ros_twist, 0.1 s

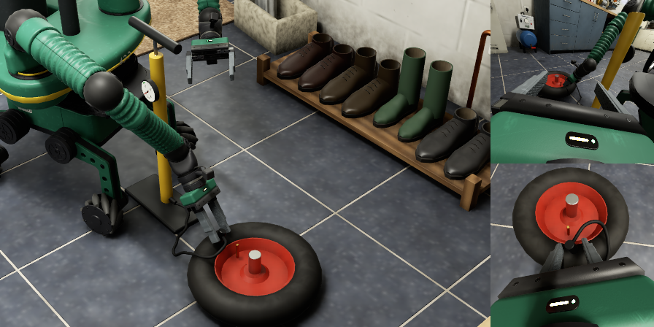R 593 -159 108, 58 -15 -80, -4 -99 16, 45. L 386 162 369, 49 -85 -19, -87 -49 -9, 110. Camera 1400 -1525 1606, -37 69 -62, 88 47 0

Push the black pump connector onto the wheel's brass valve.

right_twist: {linear: {x: 0.000, y: 0.000, z: 0.000}, angular: {x: 0.00, y: 0.00, z: 0.00}}
right_gripper: {position: 0.005}
left_twist: {linear: {x: 0.000, y: 0.000, z: 0.000}, angular: {x: 0.00, y: 0.00, z: 0.00}}
left_gripper: {position: 0.110}
